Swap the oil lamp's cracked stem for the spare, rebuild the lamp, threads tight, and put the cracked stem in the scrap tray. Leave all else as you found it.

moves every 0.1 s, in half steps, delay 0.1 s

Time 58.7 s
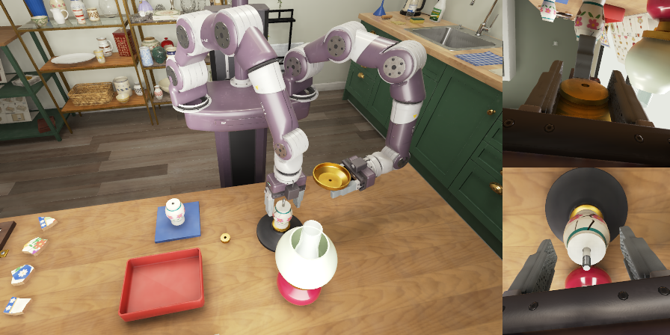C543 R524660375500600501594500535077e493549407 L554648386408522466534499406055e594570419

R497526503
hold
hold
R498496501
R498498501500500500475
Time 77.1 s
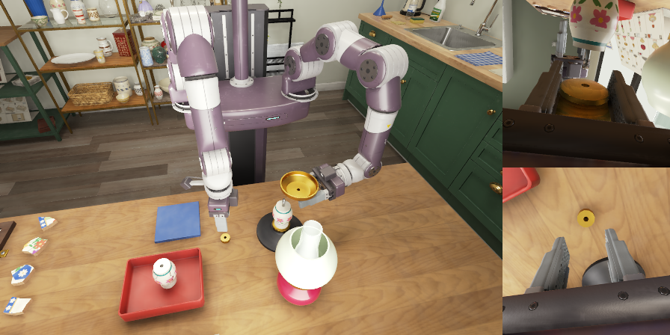C543 R481667366501600501498499600045e470548396 L530648376408522466534500406055e577568408

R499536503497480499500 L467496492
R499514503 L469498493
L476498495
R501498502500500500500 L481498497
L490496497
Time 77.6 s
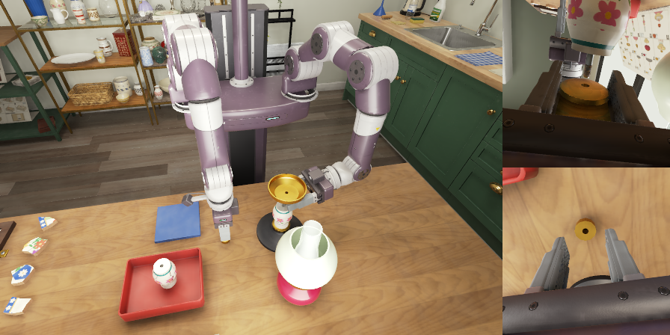C543 R481676367501600500482500598045e471555393 L521648373408522467534499406055e570568405

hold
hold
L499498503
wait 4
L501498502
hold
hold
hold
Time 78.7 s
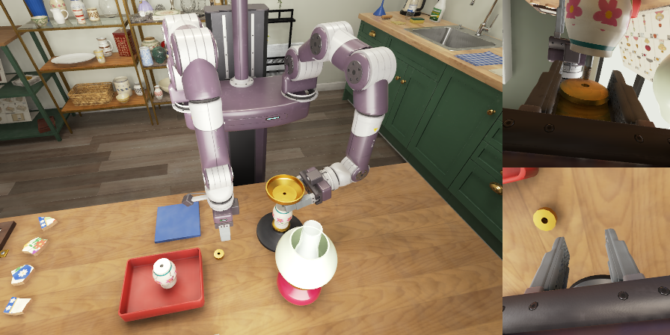C543 R481676367501600501482500598045e471555393 L520648373408522466534500406055e570568405

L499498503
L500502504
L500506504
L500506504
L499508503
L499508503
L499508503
